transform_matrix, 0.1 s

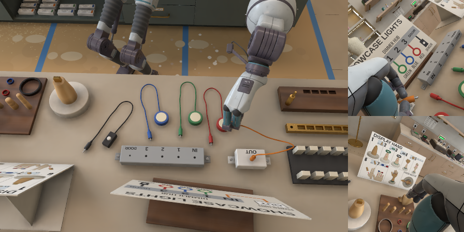R 596 72 322, 0 0 -100, 100 0 0, 119, tips 21 -14 152, 30 130 154, 6 130 155. L 566 760 88, 27 15 -95, -96 10 -26, 0, tips 25 -44 133, 27 -70 135, 9 -56 79. Camera 975 750 820, -44 -20 -88, -42 91 0
right matrix: 0.000 1.000 -0.001 0.596 1.000 0.000 -0.001 0.072 -0.001 -0.001 -1.000 0.322; gripper: 0.119; thumb: 0.021 -0.014 0.152; index: 0.030 0.130 0.154; middle: 0.006 0.130 0.155
left matrix: -0.057 -0.961 0.270 0.566 -0.984 0.100 0.150 0.760 -0.171 -0.257 -0.951 0.088; gripper: 0.000; thumb: 0.025 -0.044 0.133; index: 0.027 -0.070 0.135; middle: 0.009 -0.056 0.079

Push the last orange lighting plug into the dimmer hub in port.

right matrix: 0.000 1.000 -0.001 0.597 1.000 0.000 0.000 0.072 0.000 -0.001 -1.000 0.322
left matrix: -0.120 -0.931 0.345 0.599 -0.912 0.240 0.332 0.743 -0.392 -0.275 -0.878 0.100; thumb: 0.026 -0.051 0.129; index: 0.029 -0.064 0.131
